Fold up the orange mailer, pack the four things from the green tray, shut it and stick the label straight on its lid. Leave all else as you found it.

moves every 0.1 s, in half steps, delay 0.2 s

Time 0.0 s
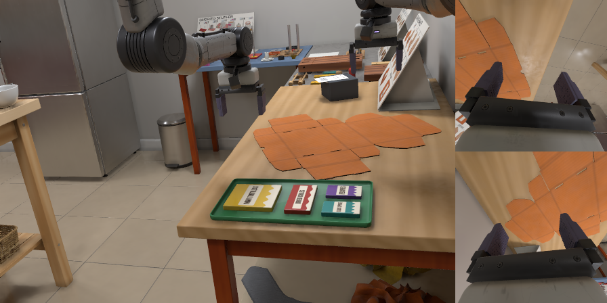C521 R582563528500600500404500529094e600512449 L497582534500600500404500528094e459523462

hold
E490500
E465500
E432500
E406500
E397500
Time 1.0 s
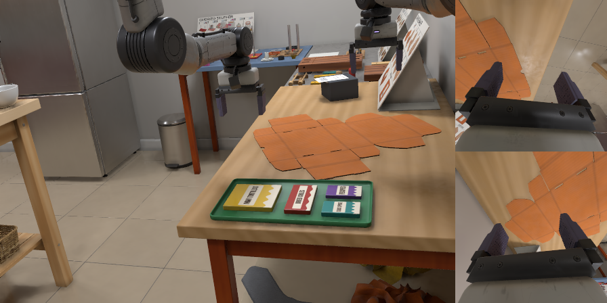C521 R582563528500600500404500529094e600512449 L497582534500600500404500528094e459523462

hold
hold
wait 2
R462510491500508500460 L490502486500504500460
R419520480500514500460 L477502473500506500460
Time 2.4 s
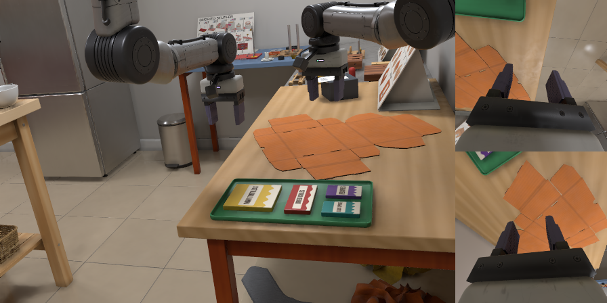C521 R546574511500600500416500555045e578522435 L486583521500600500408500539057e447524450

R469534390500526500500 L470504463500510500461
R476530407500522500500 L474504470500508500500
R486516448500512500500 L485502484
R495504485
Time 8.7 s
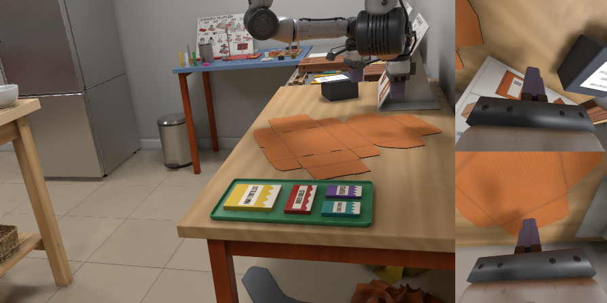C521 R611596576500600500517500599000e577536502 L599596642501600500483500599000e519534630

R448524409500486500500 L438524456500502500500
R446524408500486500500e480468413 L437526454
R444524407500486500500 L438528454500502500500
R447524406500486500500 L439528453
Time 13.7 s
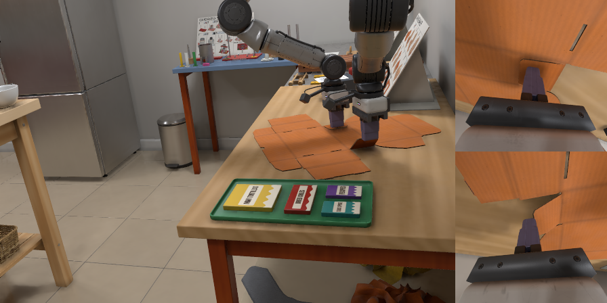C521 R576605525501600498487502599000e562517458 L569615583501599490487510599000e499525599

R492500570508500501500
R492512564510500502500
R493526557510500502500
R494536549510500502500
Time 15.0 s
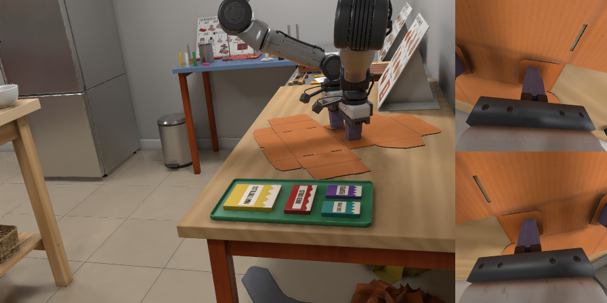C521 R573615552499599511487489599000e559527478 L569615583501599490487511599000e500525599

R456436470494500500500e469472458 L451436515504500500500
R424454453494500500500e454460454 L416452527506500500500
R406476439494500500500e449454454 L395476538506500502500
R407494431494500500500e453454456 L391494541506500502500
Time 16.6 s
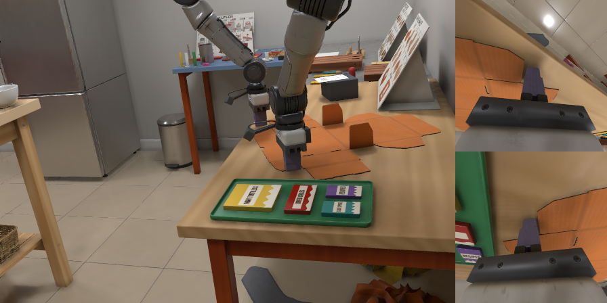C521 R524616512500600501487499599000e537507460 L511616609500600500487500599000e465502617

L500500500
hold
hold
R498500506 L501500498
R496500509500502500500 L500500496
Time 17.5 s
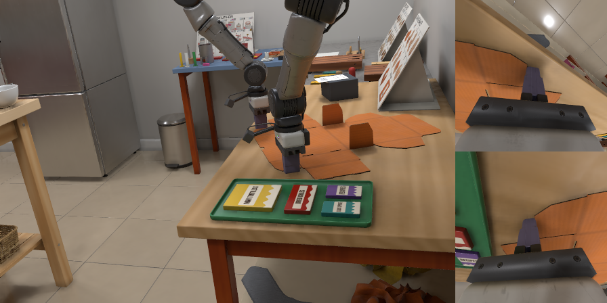C521 R524617513500600500487500599000e537508462 L511617608500600500487500599000e466503616

L501470487
L500468483
L502466477
L503468471
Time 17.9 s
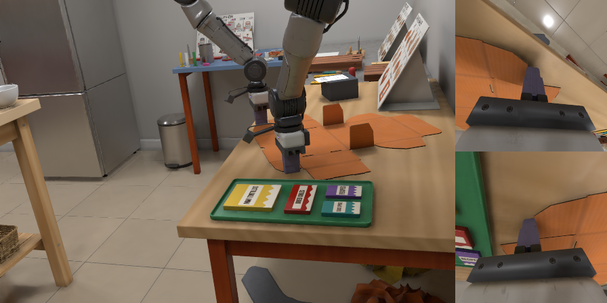C521 R524617512500600499487501599000e536508462 L512612607500600501487499599000e465501615

L505468461
L506470451
L508478435
L510490425494500500500
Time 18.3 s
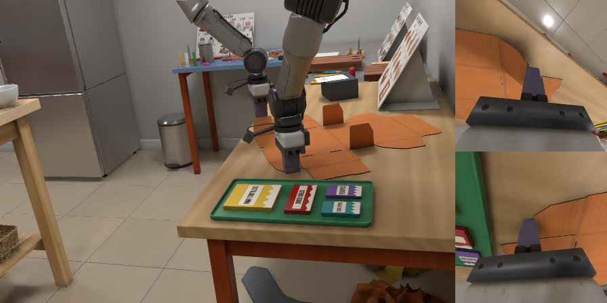C521 R524617512500600499487501599000e536508462 L512605602500600501487499599000e462496611

L510500431492502499500
L508510436490502498500
L507526443490500498500
L508538447490500498500
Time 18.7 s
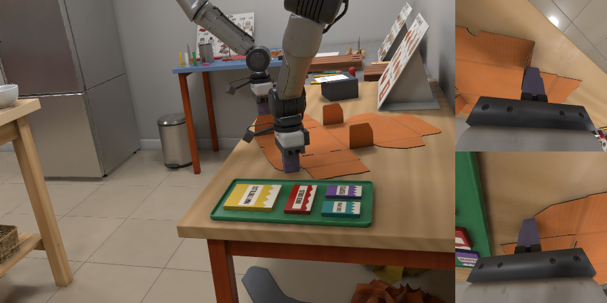C521 R524617513500600500487500599000e536508462 L514603587500600497488503599000e462494602

L506544462492500499500
L504544474494500500500
L503536486
L500524494
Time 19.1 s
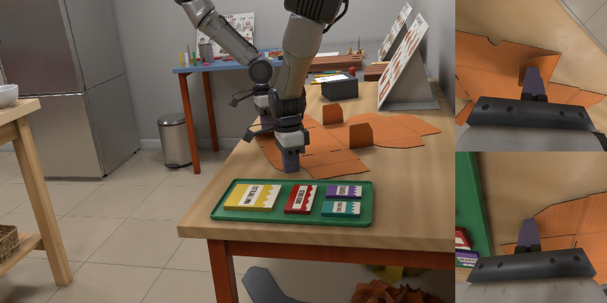C521 R524617513500600500487500599000e536508462 L515611577501600491488510599000e467499598

R500502504
R498500510 L498508499
R499490513
R499478513
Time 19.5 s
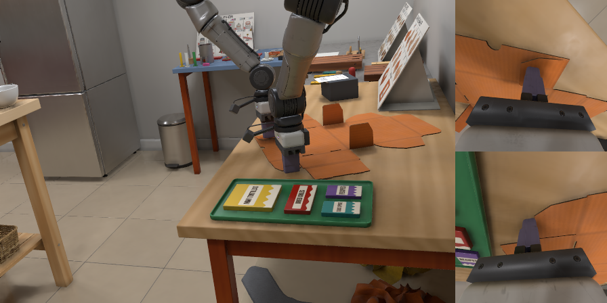C521 R524617513500600500487500599000e536508462 L516615576501599490488511599000e470503598

R498470516
R498468521
R496466526
R496466533
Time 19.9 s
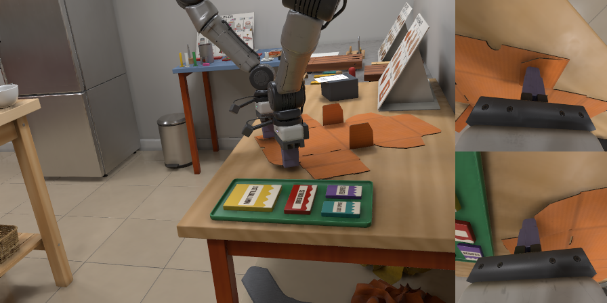C521 R524613514500600499487501599000e535507461 L516615576501599490488510599000e470503598

R494466543e492498503
R493470555
R490478569506500500500
R490488580508500501500
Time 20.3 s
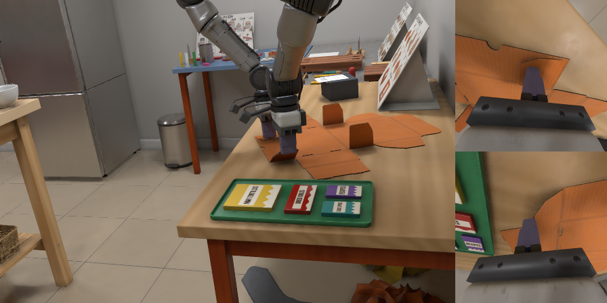C521 R523605518500600498487502599000e534504460 L516615576501599490488510599000e470503598

R492500570508500501500
R492510564510500502500
R492526559510500502500
R493538551510500502500e508532544
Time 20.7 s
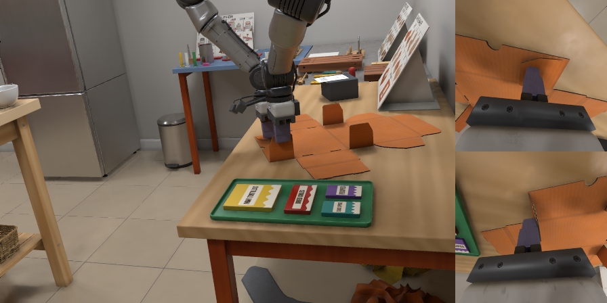C521 R521603534500600503487497599000e530507467 L516615576501599489488511599000e470503598

R496544537508500501500
R499544525
R499534514502500501500
R498522506
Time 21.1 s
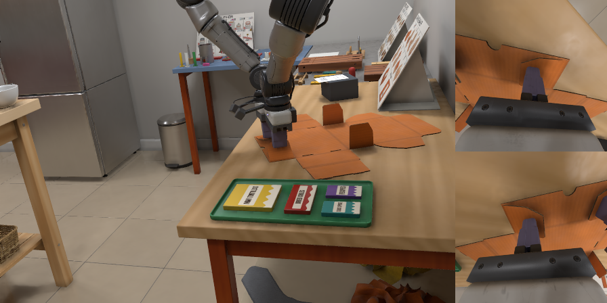C521 R520611544499600510487490599000e531513476 L516615576501599489488511599000e470503598

R500512500
hold
hold
R510474497498500499540 L489474500502500501540
R522442500496494499540 L479446498504506500540
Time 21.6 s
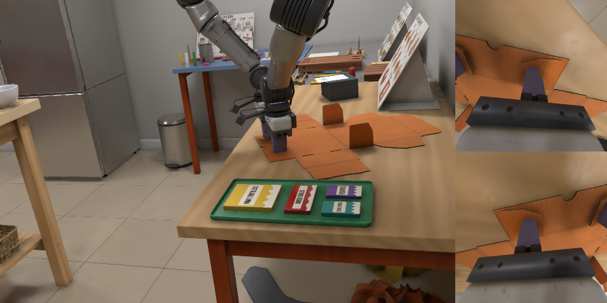C521 R520615545499599510487490599000e531515480 L516615576501599489488511599000e470503598

R529444503496470499540e524498466 L468450494504530500540
R536466506496444499540e553520476 L464472494503554499540
R552480510497432497540e566532485 L461488495503568497536
R555484513497428497540e570534491 L454494491503570497500
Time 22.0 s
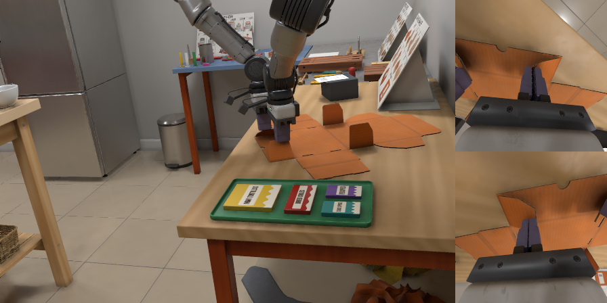C521 R523606545498600508478492597005e532514475 L511607575501600491497509600008e465496598

R558490512497428497540e574536497 L451498487503570499500
R560494513497428497540e578534505 L458500486503570499500
R562502518497428497540e579534512 L467504485503570499500
R564508519497428497534e581532519 L473508481503570499500
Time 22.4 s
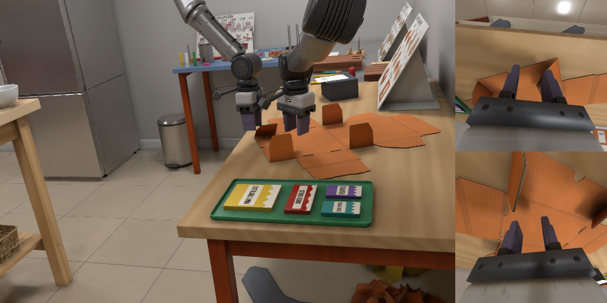C521 R534603547497600505433494574041e547521472 L502605573498600494546506589044e462496608

R565516521497430497500e582532526 L485512479503570499500
R562522522497430497500 L494516476501568498500
R554526521497432497500 L500518478501568498500
R547528518497438497500 L500520483503564499500
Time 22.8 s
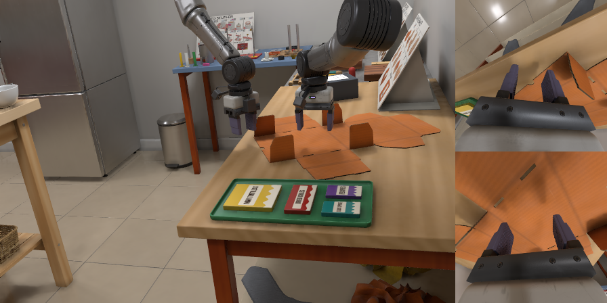C521 R548604551498600502404498529077e564528476 L497606570497600497584504554044e464500614

R534536513498462499500 L500532485502540501500
R520542508500486500500 L501542487500516500500
R507534503 L501536492
R502522501 L499522497
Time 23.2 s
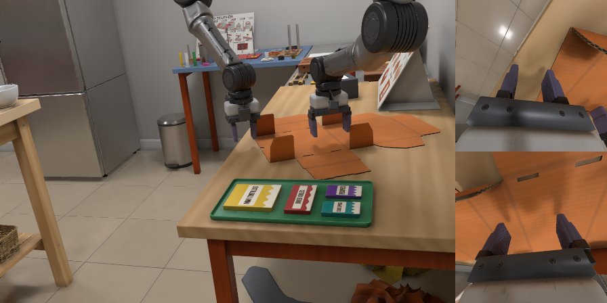C521 R558610555500600500401500488084e577532483 L497612566497600500599503514044e470507616

R499510502
L499502502
R500500500
hold
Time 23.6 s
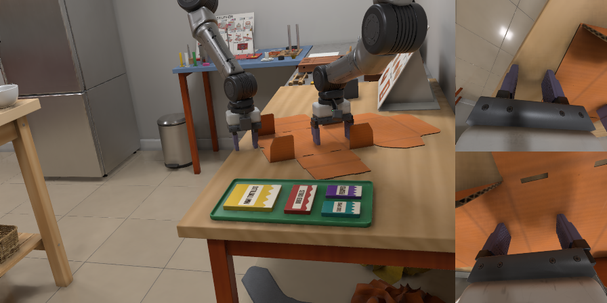C521 R559616556500600500401500487084e578533485 L497617565498600500599502512044e473510614

R501502498 L501500498
R498508499 L503500497
R496514499 L505502498
R498514499 L513502499
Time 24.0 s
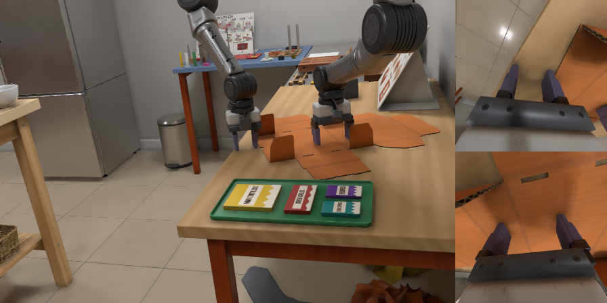C521 R559616556500600500401500487084e578533485 L497617565497600500599503513044e473510614

R498516499 L518500503
L516486504
L513470505
L519458505
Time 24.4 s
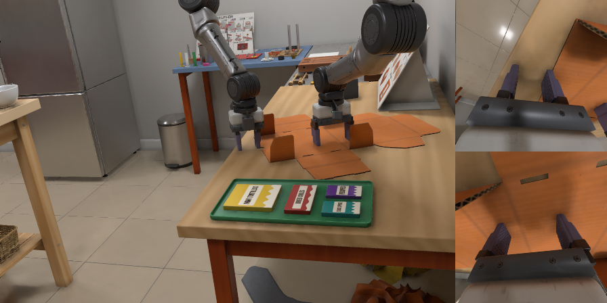C521 R559616556500600500401500487084e577532486 L499617564497600500599503513043e474510614

L526452506
L535450505
L545452507
L551454507
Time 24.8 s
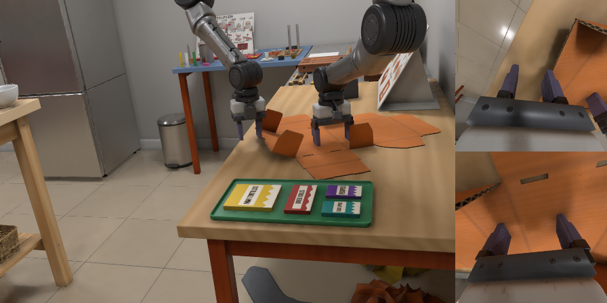C521 R559616556500600500401500487084e578533486 L501608565496600499599504513043e470507616

L551462507500500494500
L535502505501500486500
L509544504502500477500
L501566503502500477500
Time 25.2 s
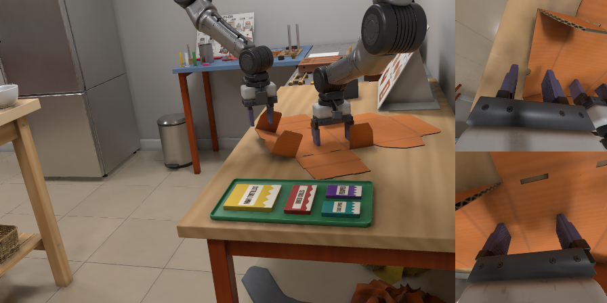C521 R559616556500600500401500487084e577533486 L511600566499600500599501513044e469506618

L504560501502500484500
L522524504
L538482508500500500500
L548460508499500508500
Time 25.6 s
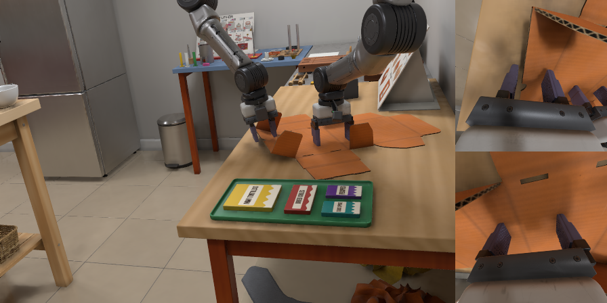C521 R559616556500600500401500487084e577533486 L512612566513599502598487513044e472510615

L562462511497500512500
L570484513499500513500
L564510512499500513500
L544536509499500508500
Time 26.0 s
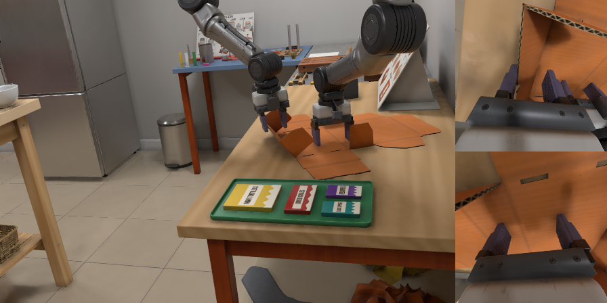C521 R559616556500600500401500487084e578533486 L521604567505600500599495513045e473511617

L519546505
L505532504
hold
hold
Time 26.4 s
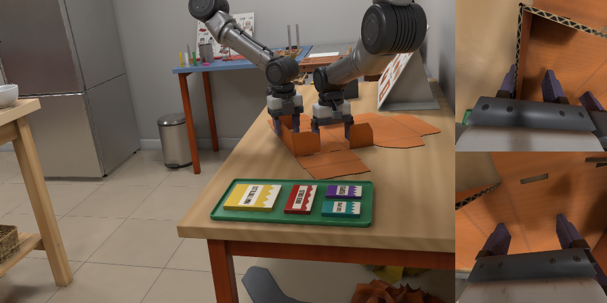C521 R559616556500600500401500487084e577533486 L528611568499600500599501513045e481517615

hold
L492500499500502500460
L484500498500502500460
L479500498500500500460
L481500499
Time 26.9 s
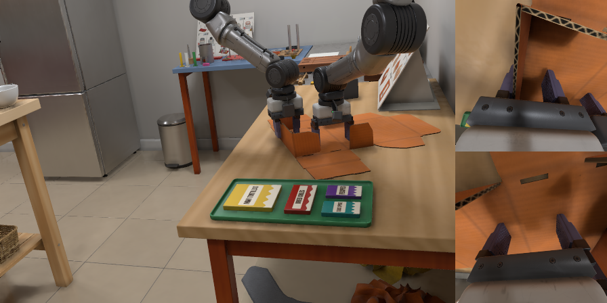C521 R559616556500600500401500487084e577533486 L528612568500600500599500513045e481517615

L489500500500500500460
L497500501500500500467
hold
R498514499 L499502502
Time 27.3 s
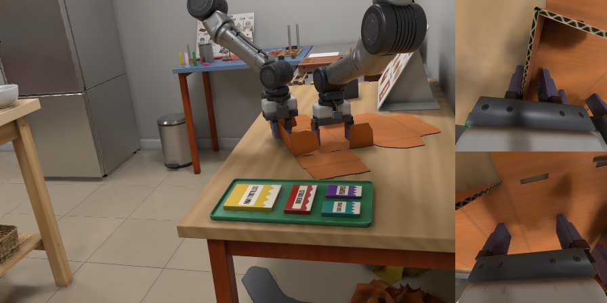C521 R559616556500600500401500487084e577533486 L524612568500600500599500513024e480516615

R498504499 L499510502
R501492496 L497516501499502502500
R524482488 L497518501
R553478475
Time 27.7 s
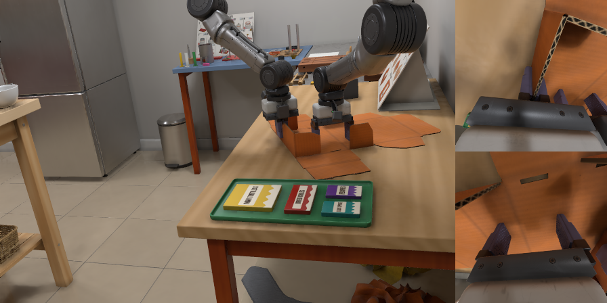C521 R559616556500600500401500487084e577533486 L525612568501600500599499514003e480516615

R569476461e551482453
R564476446e552476445
R545480434
R521486435
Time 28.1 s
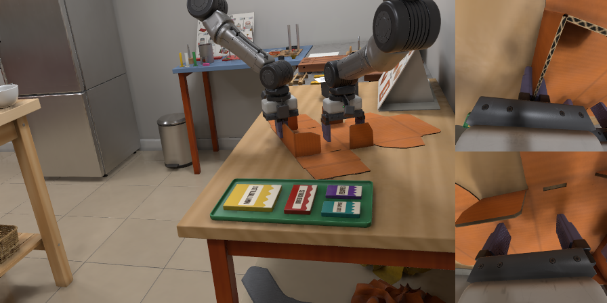C521 R568612551500600500401500487084e584530479 L525612568501600500599499514002e480516615

R507492460
R503496486
R501500498
hold
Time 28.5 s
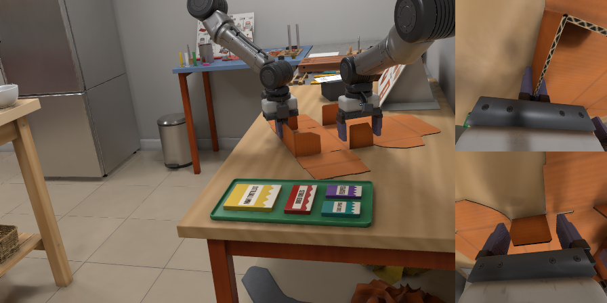C521 R574609539500600500401500487084e589525468 L525612568501600500599499514002e480516615

R499500497
R490500498
R480500496
R478492496501500498500
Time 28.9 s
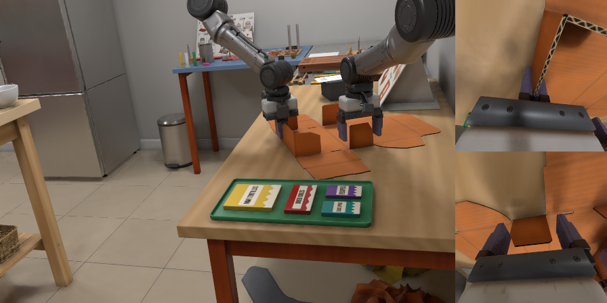C521 R574609539500600500401500487084e589525468 L525612568501600500599499514002e480516615

R478482496501500496500
R470478495500498494500
R464476494500498494500
R459474495
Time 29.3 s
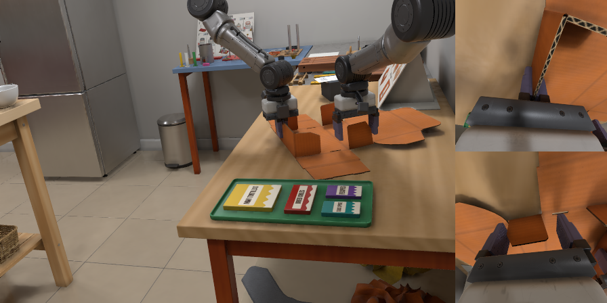C521 R571607539503600501401503487085e587524467 L525612568501600500599499513002e480516615

R452476492 L501518503
R446480490498500506500
R440484489498500510500
R439490491499500514500
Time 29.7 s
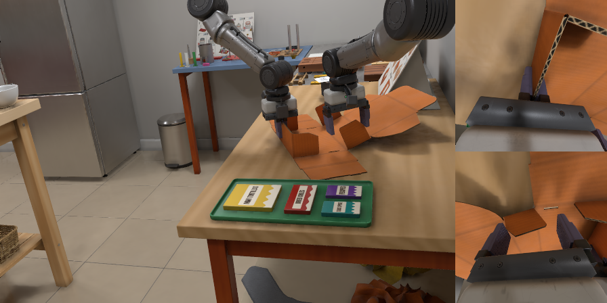C521 R565601538507600501401507486085e582523465 L524612568500600500599500511002e480516615

R439496491497500518500
R442504490498500516500
R448510490497500512500
R464512492
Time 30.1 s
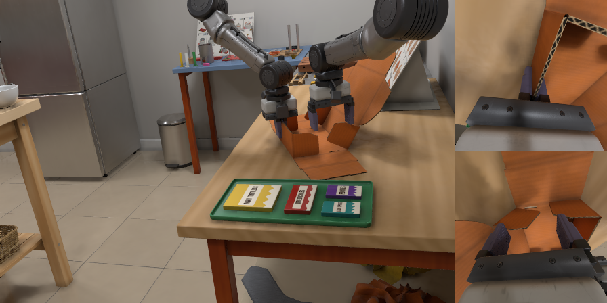C521 R553598537501600500401501487084e577523464 L524612568500600500599500511002e480516615

R484512498
R494516498501500498500
R499520497502500494500
R503518499501500496500
